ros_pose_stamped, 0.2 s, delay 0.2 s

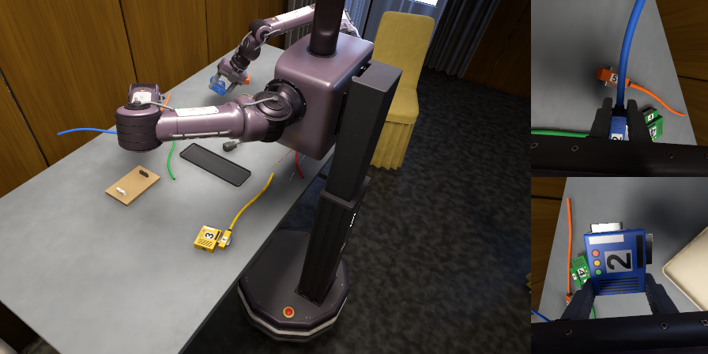R 520 -141 103, 45 37 -82, -60 -56 -58, 59. L 578 197 87, 49 -26 -83, 64 -54 55, 18. Base. Camera -292 867 930, 34 -61 -71, -84 -54 6
right_pose: {position: {x: 0.5203, y: -0.1409, z: 0.1030}, orientation: {x: -0.872, y: 0.386, z: -0.136, w: 0.271}}
right_gripper: {position: 0.0592}
left_pose: {position: {x: 0.5782, y: 0.1973, z: 0.0874}, orientation: {x: 0.859, y: 0.420, z: 0.171, w: 0.237}}
left_gripper: {position: 0.0181}
base: {forward: 0.0000, left: 0.0000, turn_left: 0.000}

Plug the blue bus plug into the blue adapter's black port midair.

right_pose: {position: {x: 0.4553, y: -0.0868, z: 0.1234}, orientation: {x: -0.850, y: 0.250, z: -0.153, w: 0.439}}
right_gripper: {position: 0.0496}
left_pose: {position: {x: 0.5328, y: 0.1213, z: 0.0793}, orientation: {x: 0.862, y: 0.209, z: 0.153, w: 0.435}}
left_gripper: {position: 0.0008}
base: {forward: 0.0000, left: -0.0001, turn_left: 0.000}
